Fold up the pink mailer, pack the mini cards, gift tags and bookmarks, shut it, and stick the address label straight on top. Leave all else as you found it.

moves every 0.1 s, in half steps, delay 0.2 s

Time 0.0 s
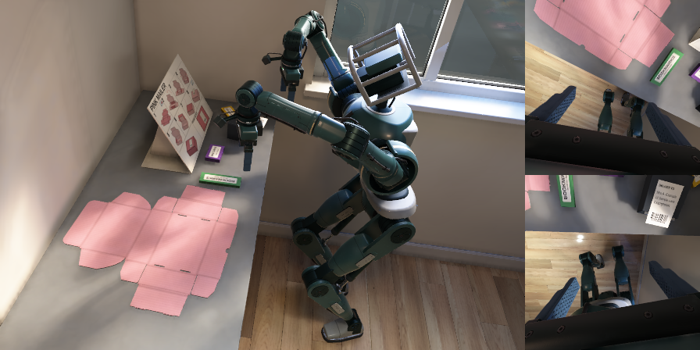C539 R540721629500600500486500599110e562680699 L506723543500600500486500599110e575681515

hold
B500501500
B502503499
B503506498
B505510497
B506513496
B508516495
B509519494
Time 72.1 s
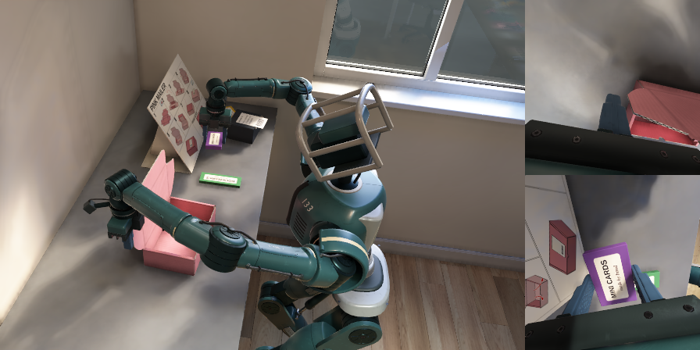C539 R480765614500600500600500500057e551716636 L433749472500600500520500598000e496701432

R499506395497474499500
R499504395500474500500
R499504395498474501500
R497504396498470501500
R491504398500466500500e442478452
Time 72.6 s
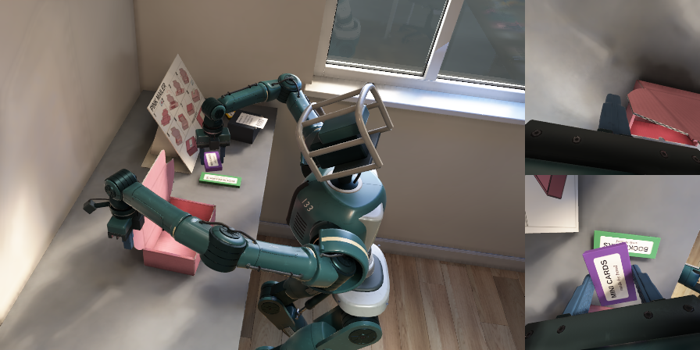C539 R479766585501600501597499525057e539710629 L433749472500600500520500598000e496701432

R484504400500456500500e436480441
R475504405498448501500e437490439
R467504414498442501500e441496437
R464502423498440501500
R463502428498440501500
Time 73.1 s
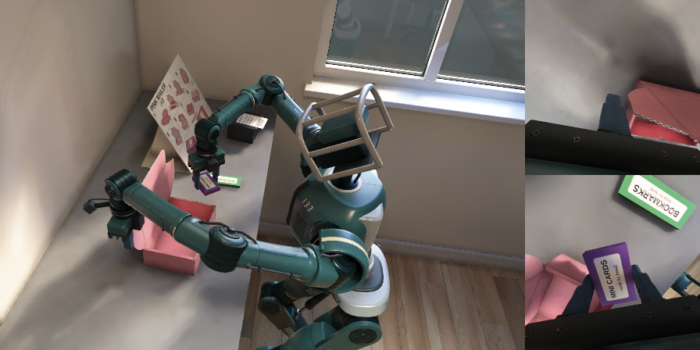C539 R476767559501600500583499555057e522706615 L433749472500600500520500598000e496701432

R461504429501440502500
R461504429501440502500
R465502434498446501500
R480502460498468501500
hold
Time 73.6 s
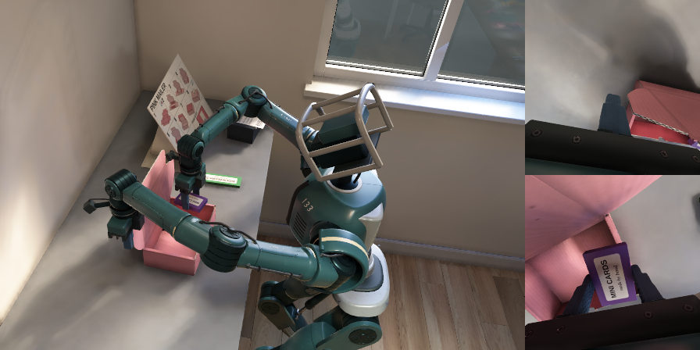C539 R466768538501600500540499592057e508708597 L433749472500600500520500598000e496701432

R501498502501498502500
hold
R498506501500500500500
R492534503e496512499
R489566504500498500500e491526499
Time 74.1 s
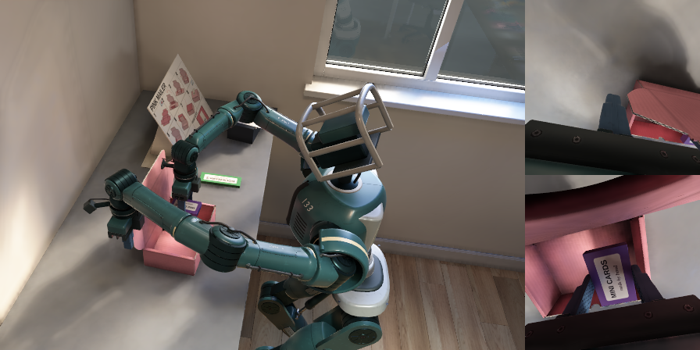C539 R462769531500600500520500598057e506709592 L433749472500600500520500598000e496701432

R492580503e489534497
R496578501e491534499
R499564498
R500546500500500500511
R500524500
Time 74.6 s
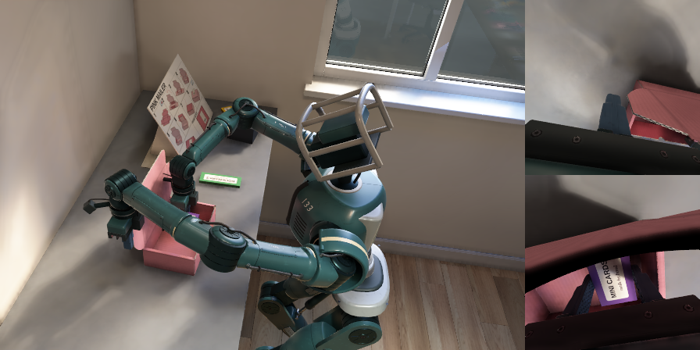C539 R461785532501600500519500598057e504716591 L433749472500600500520500598000e496701432

hold
hold
hold
hold
R500458500
R500416500
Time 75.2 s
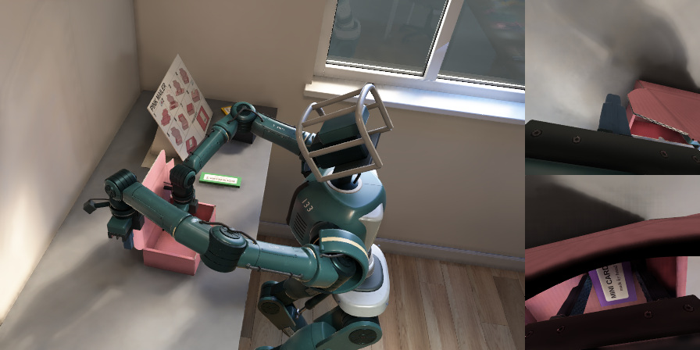C539 R461792532501600500519500598068e503719591 L433749472500600500520500598000e496701432

R503402503500502500500e514450504
R506410513501506502500
R520436542504520507500
R537468574509536509500
R545484590511544513500
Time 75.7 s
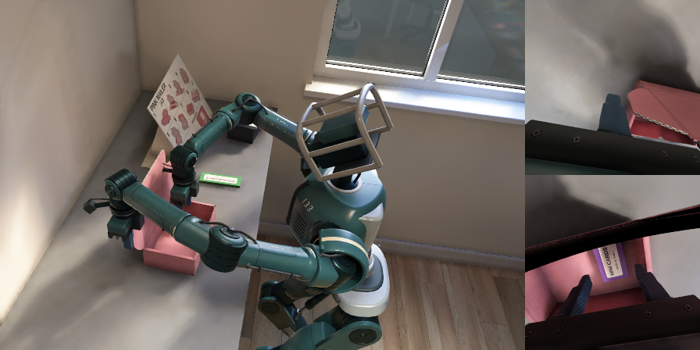C539 R461774532500600500520500598068e506710593 L433749472500600500520500598000e496701432

R546492594511544513506e559476571
R544498595511542513500
R539498599510538511500
R532500601507530508500
R524500604506520504500
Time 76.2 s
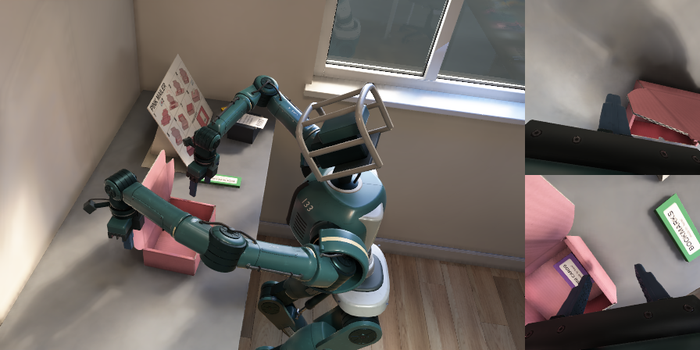C539 R472767554490599510553497585068e521703612 L433749472500600500520500598000e496701432

R516500604505514503500e568518558
R511502604503510503500e567520549
R510502604503508503500
R510502604503508501500
R508502605503508501500
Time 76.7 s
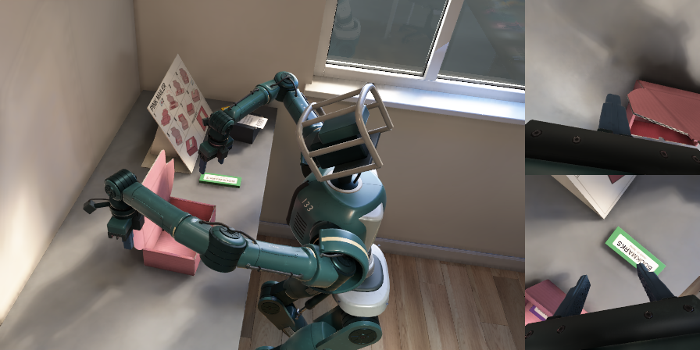C539 R479767585487597518571497570074e539708628 L433749472500600500520500598000e496701432

R508500605503508503500
R510500604503508503500
R510500606503508503500e552528518
R510500606503508503500e544524513
R510500604503508503500e539526510
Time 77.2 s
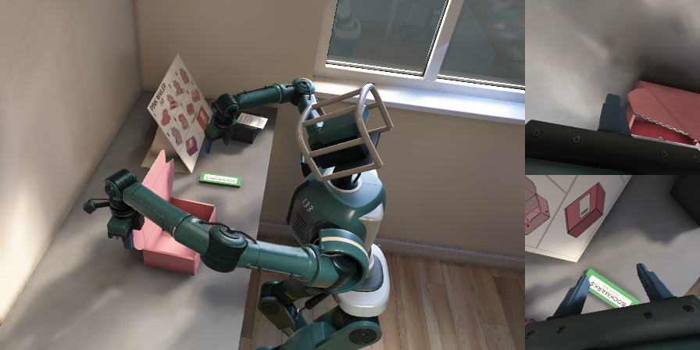C539 R482767611486597521576497565074e556718638 L433749472500600500520500598000e496701432

R508502605503508503500e534522508
R508502607503508503500
R510502604503508503500
R510500604503508503500
R510500604503508503500
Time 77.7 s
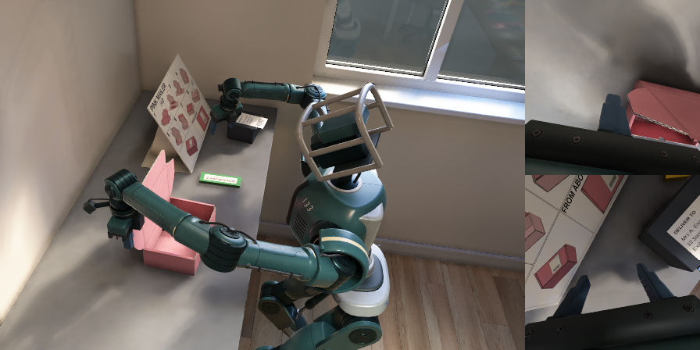C539 R485768641485596524581498559074e567725640 L433749472500600500520500598000e496701432

R510502604503508503500
R508508605503508501500
R508516605503508503500
R506522601503508503500
R506528599503508503500e473490496
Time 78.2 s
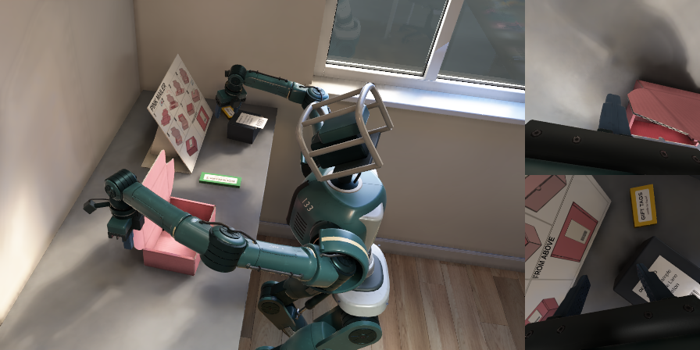C539 R488769673485595527585498552074e568727641 L433749472500600500520500598000e496701432

R506530599503506503500e462484494
R506528595503506503500
R502516556503504503500
R497506518
hold
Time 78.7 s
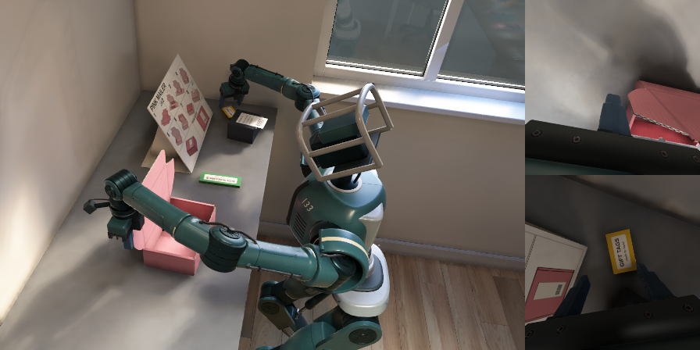C539 R491776700485594529589499547074e560724639 L433749472500600500520500598000e496701432

R497498499
hold
hold
R504534513497500499500
R508566525495500497488
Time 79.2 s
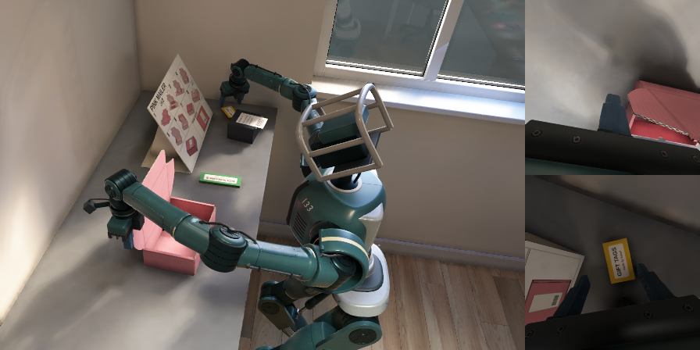C539 R491777703485594530589500546074e558725639 L433749472500600500520500598000e496701432

R504572526495500497500
R497556518
R497532509
hold
R498500501500500500500
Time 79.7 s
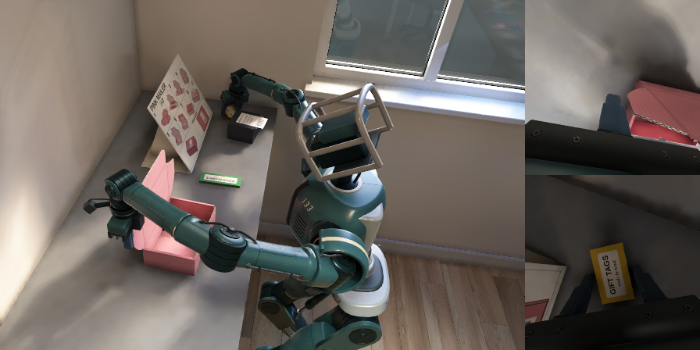C539 R492792708486595527589499546062e550729637 L433749472500600500520500598000e496701432

R500500500500500500483
R500500500
hold
hold
hold
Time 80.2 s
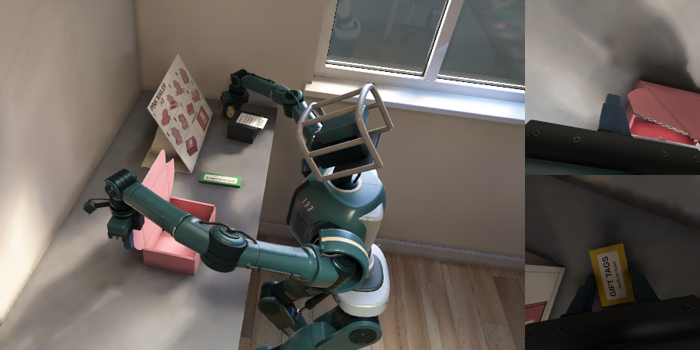C539 R492792708486595527589500546050e549730637 L433749472500600500520500598000e496701432

hold
R501458497
R504416492
R506400487
R506406481
R501422458499498498500
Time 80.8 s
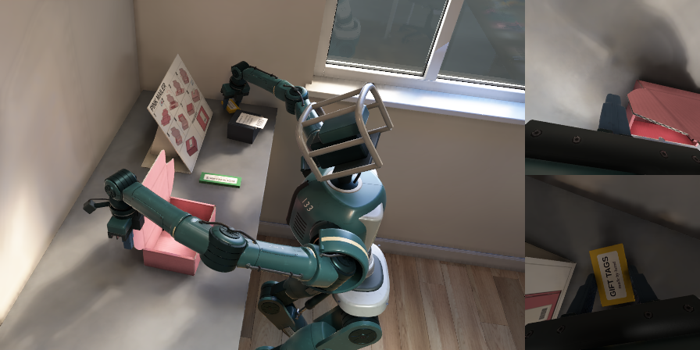C539 R493780707486595527589500546049e552726638 L433749472500600500520500598000e496701432

R499440433499496498500
R494466413500494500500
R490490400500492500500
R490502394497492499500
R489506392497492499500
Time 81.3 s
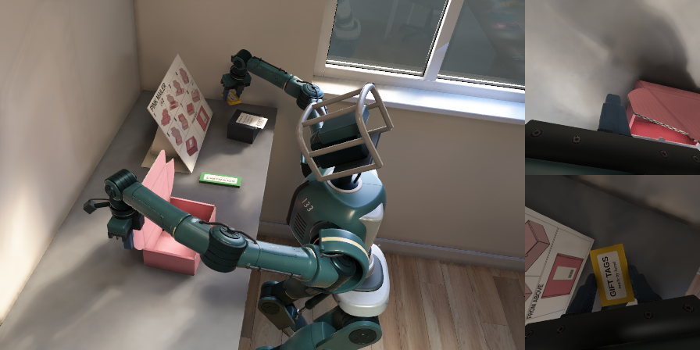C539 R492764690485595528587499549049e563724640 L433749472500600500520500598000e496701432

R487506392497492499500
R489506392497492499500
R489506392498492501500
R489506392497492499500
R487506392497492499500e486486496
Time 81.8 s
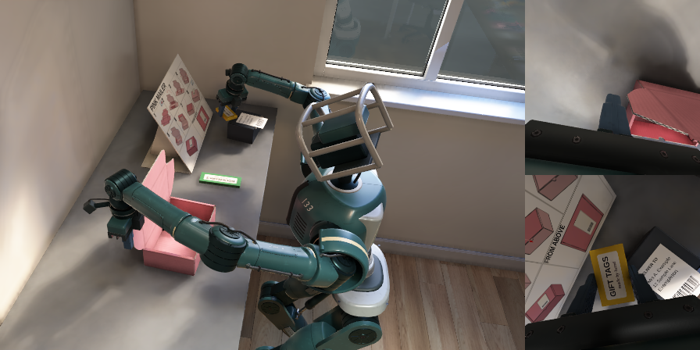C539 R489764664483595526584499555049e570728641 L433749472500600500520500598000e496701432

R487508392497492499500e482480497
R489506392497492499500
R489506392499492498500
R489506392499492498500
R490504394498492501500e458470489
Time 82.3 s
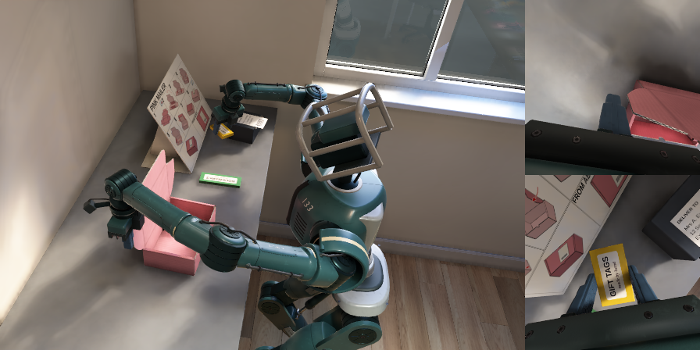C539 R485765632481595525579500561049e567725640 L433749472500600500520500598000e496701432

R490504394498492501500e453464484
R489504396497492499500e444462479
R488504394497492499500
R488502394500492500500
R489502396500490500500
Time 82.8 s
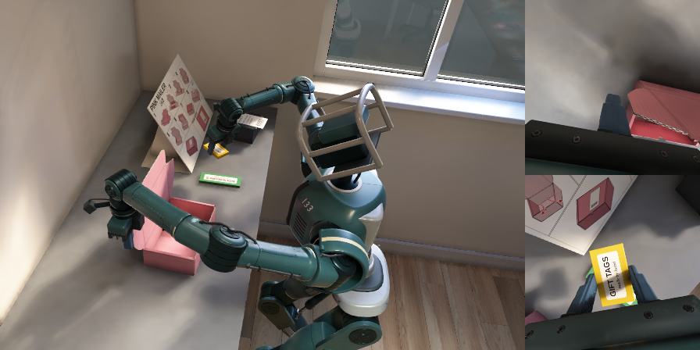C539 R481766602480595523574500567049e554716636 L433749472500600500520500598000e496701432

R490504396497490499500e432464453
R489504396498492501500
R485502398500490500500
R480502397500486500500
R476502396498480501500e437478432
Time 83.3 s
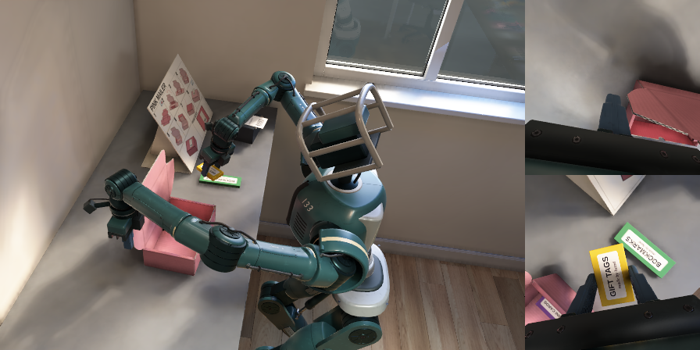C539 R478766573478595521568500573049e534706625 L433749472500600500520500598000e496701432

R469502401498476501500
R465502402500472500500
R463504403500470500500
R461504401498468501500
R461502401498468501500e461502427
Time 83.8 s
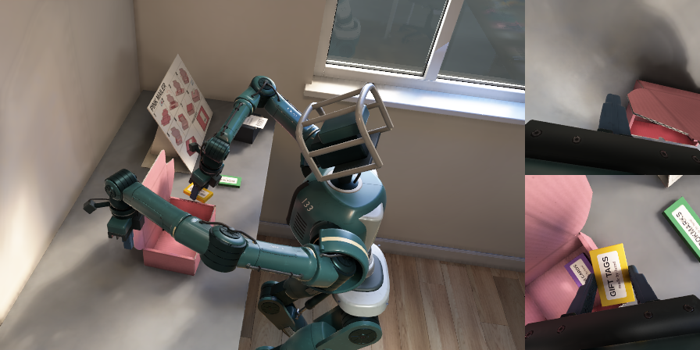C539 R470767545474595516551499586049e516702605 L433749472500600500520500598000e496701432

R461502403498470501500e466502423
R461502403499470503500
R463502409499470503500
R477500444501482502500
hold
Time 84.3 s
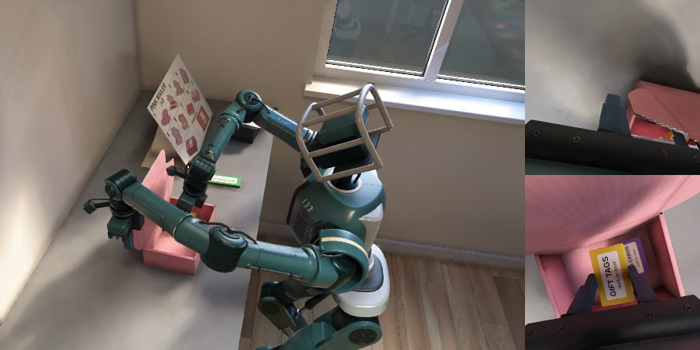C539 R459768518471595507524500597049e505704584 L433749472500600500520500598000e496701432

hold
hold
hold
R500500500
R500518500
R499552498
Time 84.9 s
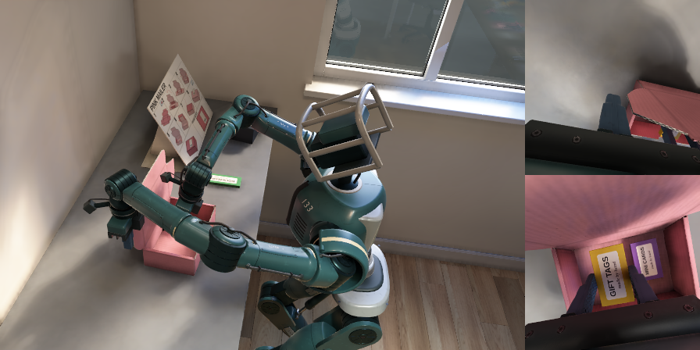C539 R457768513470595506519500598049e503705578 L433749472500600500520500598000e496701432

R499576496e487532494
R497582499e487534494
R500570500e490530495
R500556500498500501500
R499534498498500501511
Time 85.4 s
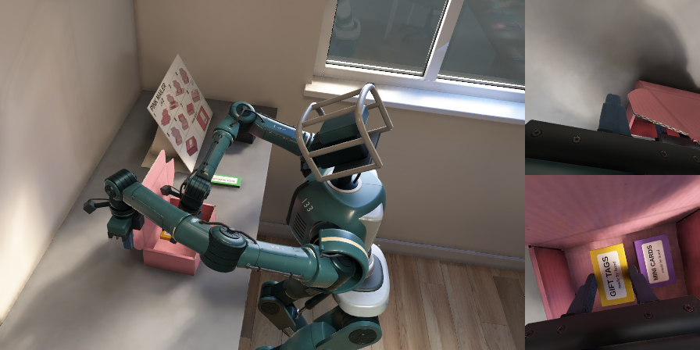C539 R457783513470595506519500598049e501711577 L433749472500600500520500598000e496701432

R500514500
hold
hold
hold
hold
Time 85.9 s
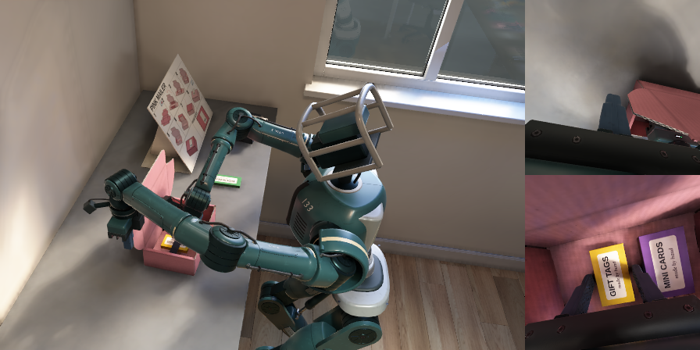C539 R457791513470595505519500598060e499716577 L433749472500600500520500598000e496701432

R500460500
R500422500
R501406504e515452506
R504414511501500497500e518452511
R513438540500500494500e521468537
R525466570499498492504
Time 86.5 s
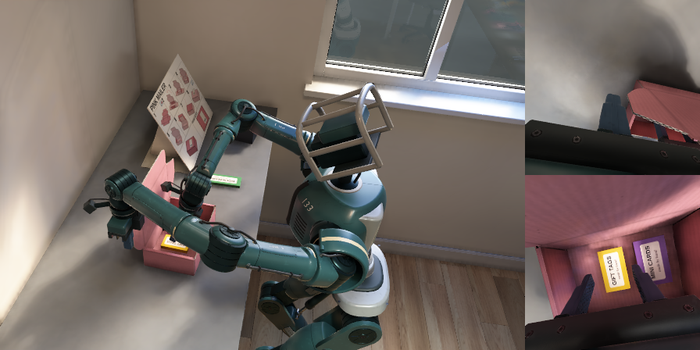C539 R457775513470595505519501598060e502709578 L433749472500600500520500598000e496701432

R529486587499498490500
R531496593499498490500
R533500592499496490500
R534500594499496490503e546508582
R532500595498498488500e551508576
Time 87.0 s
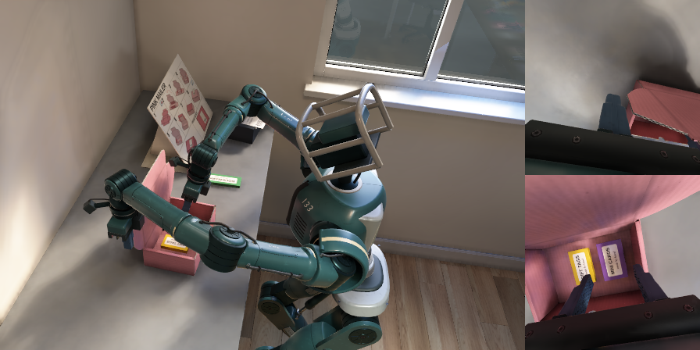C539 R464768534477597504517500598064e509705596 L433749472500600500520500598000e496701432

R531502593500498487500e553512571
R532502595501498489500e556516568
R531500593499498490504e559518563
R531502593499496490500e561520558
R533506592499496490500
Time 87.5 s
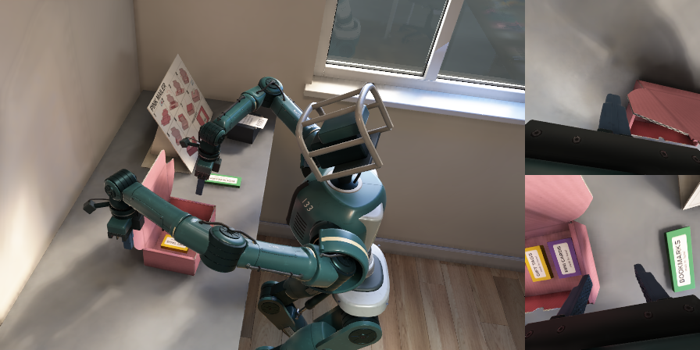C539 R474768560487599502515500599071e524709618 L433749472500600500520500598000e496701432

R532516590501498489500
R530526589501498489503
R529536587499498490500
R527538580499498490500
R516524547
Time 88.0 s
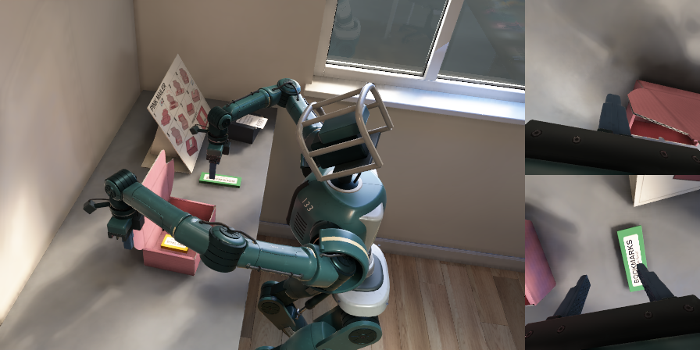C539 R483772586497600500512500599074e541716632 L433749472500600500520500598000e496701432

R505508515
hold
hold
R506534500
R511568501500500500488e506516504
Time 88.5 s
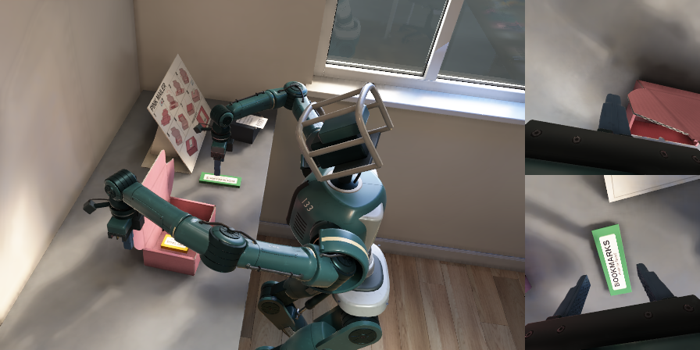C539 R486777594500600500511500599074e548721636 L433749472500600500520500598000e496701432

R508572499e501514502
R504558499e496512499
R502534499
hold
hold
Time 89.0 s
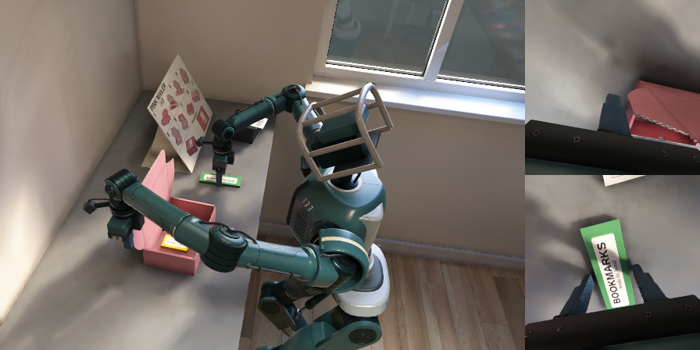C539 R488792594501600500511500599062e548724636 L433749472500600500520500598000e496701432

R500498500500500500483
hold
hold
hold
hold
hold
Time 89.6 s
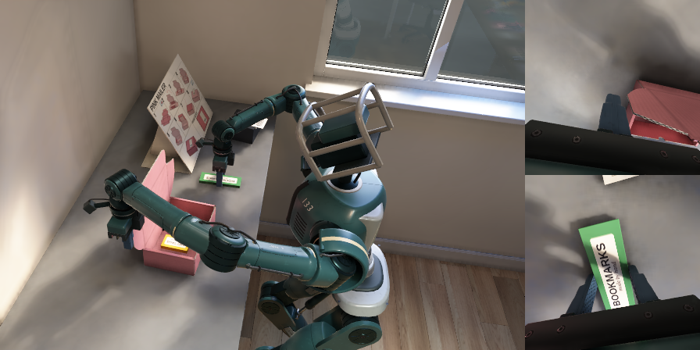C539 R488792594500600500511500599050e548724636 L433749472500600500520500598000e496701432

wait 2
R500460500
R500418500
R499402496
R497406491500494500500
R490426463502480499500e473464484
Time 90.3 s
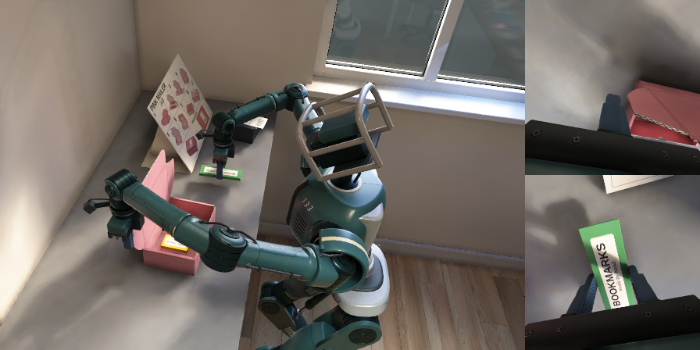C539 R487780594500600500511500599049e549723636 L433749472500600500520500598000e496701432

R480448435502466499500e450458470
R472476417500456500500e434466461
R468498405500448500500
R469508401500446500500
R469508401498446501500
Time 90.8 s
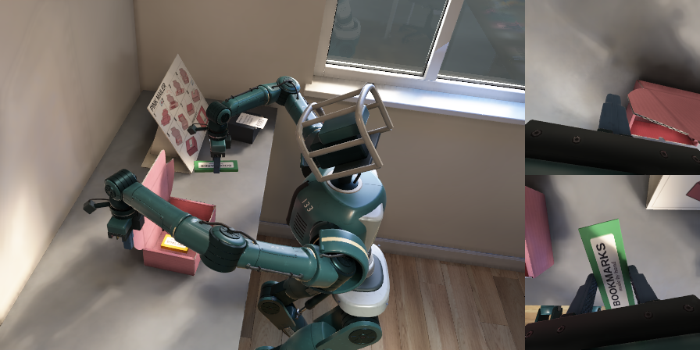C539 R482766579500600500482500598049e540714630 L433749472500600500520500598000e496701432

R467506401498444501500e430488437
R467506401498444501500e432488430
R467504401498442501500
R467502401501442502500
R467504401501442502500
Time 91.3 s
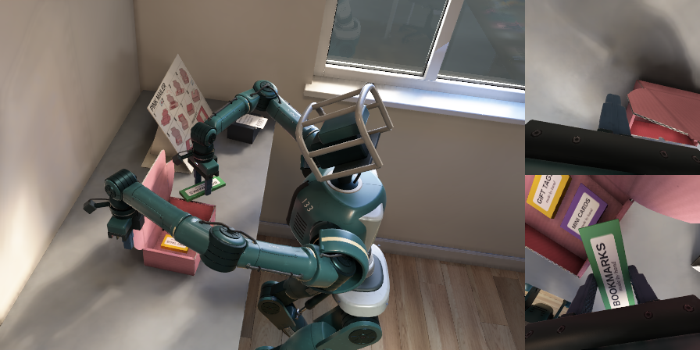C539 R473768551501600500434501575049e519710613 L433749472500600500520500598000e496701432

R467504401498442501500e450506413
R467502401498442501500e458504411
R470502409499446503500e465506413
R481502443499466503500
hold
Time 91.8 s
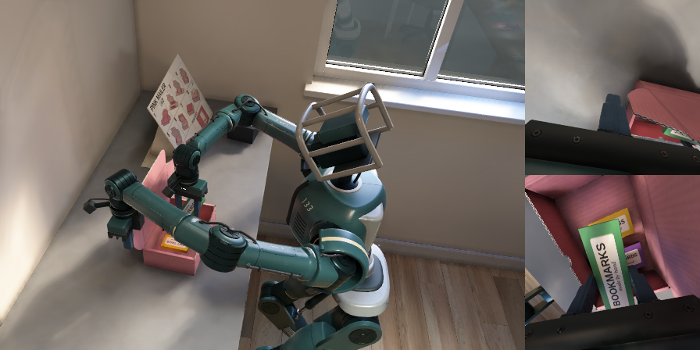C539 R465769527501600500406501534049e504711590 L433749472500600500520500598000e496701432

hold
R499498503
hold
R500504500
R501530502
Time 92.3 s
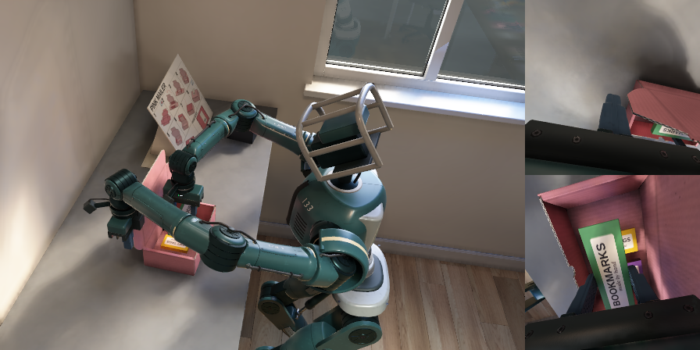C539 R462769519500600499402501519049e502712583 L433749472500600500520500598000e496701432

R499558503
R498568501
R500564500
R500550500
R500536500500500500511e497512497
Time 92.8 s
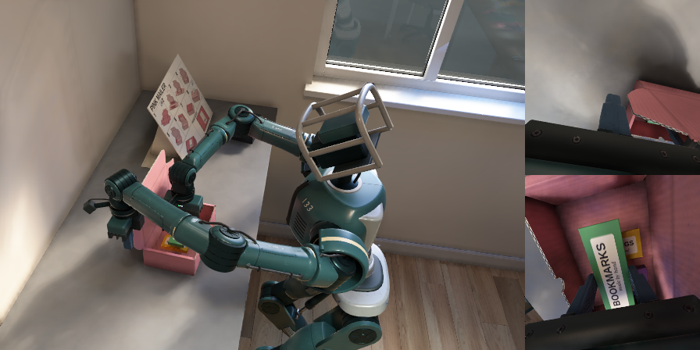C539 R462781519501600499402501520049e501718584 L433749472500600500520500598000e496701432

R500518500
hold
R500500500
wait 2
R500460500
R500420500
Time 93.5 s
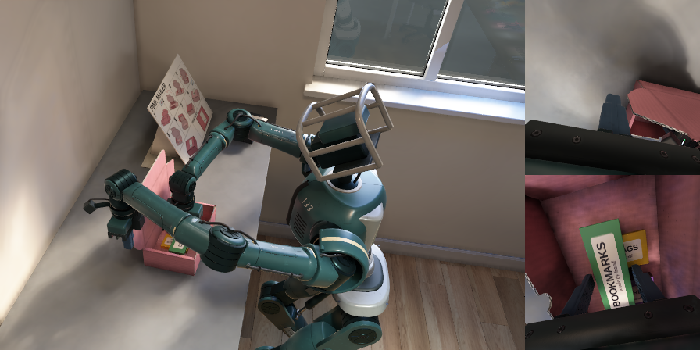C539 R462788519501600500402501519060e500721583 L433749472500600500520500598000e496701432

R500404500501506502500
R502408499500512500493e511452496
R504422499500522500500e513452496
R504436499499532503490
R504446499499536503500
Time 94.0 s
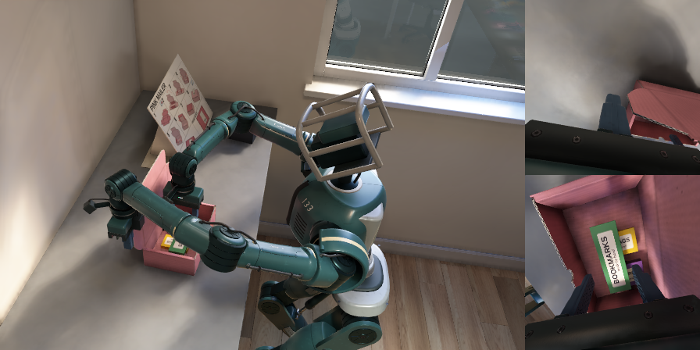C539 R462769519500600499403500524058e502712583 L433749472500600500520500598000e496701432

R504448499499536503495
R503450497499536503500
R503450497499536503494
R502450499497534503500
R504450499497534503495
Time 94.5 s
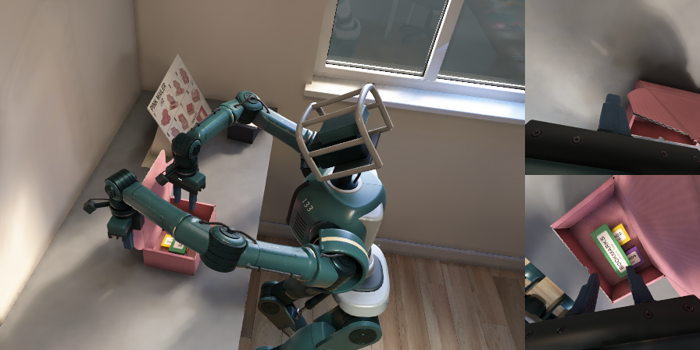C539 R463753519497600499416498554043e505703583 L433749472500600500520500598000e496701432

R504450499499536503500e514468491
R503450497499536503495e515466489
R501450497499536503500e513472489
R500452500499534503494e513474487
R496454499497536503500e513474487
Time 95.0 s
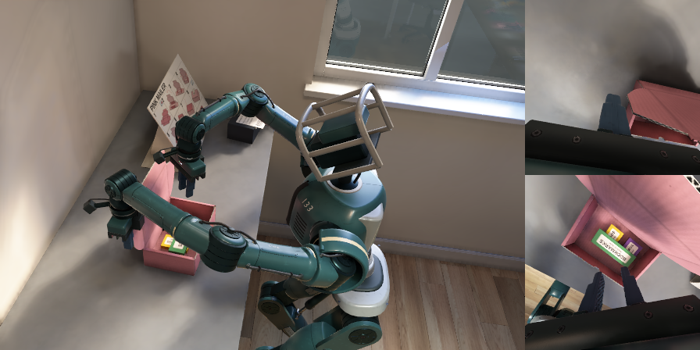C539 R464738518493600498439497580027e508695581 L433749472500600500520500598000e496701432

R491456503497536503495
R483460506499534503500
R475464508499534503495
R466468511499536503500
R454472515499536503497
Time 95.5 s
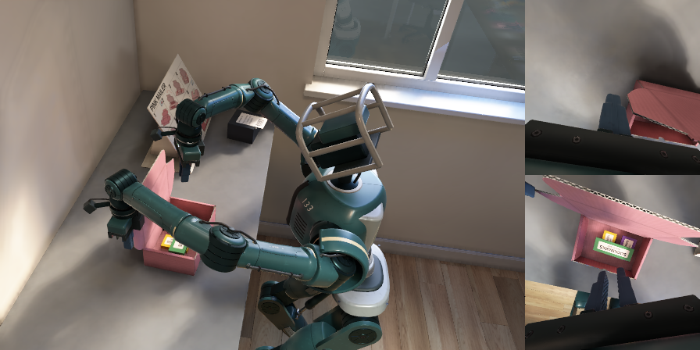C539 R462726519490600499470498595016e511689577 L433749472500600500520500598000e496701432

R445476518499534503500
R439480520497534503495
R437482521497536505500
R441482520499534504500
R464490512499520503500
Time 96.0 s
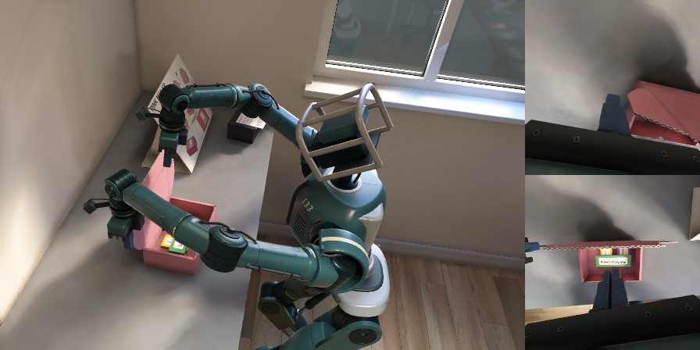C539 R449718523488599501504499600000e510689567 L433749472500600500520500598000e496701432

hold
hold
R500498500
hold
hold
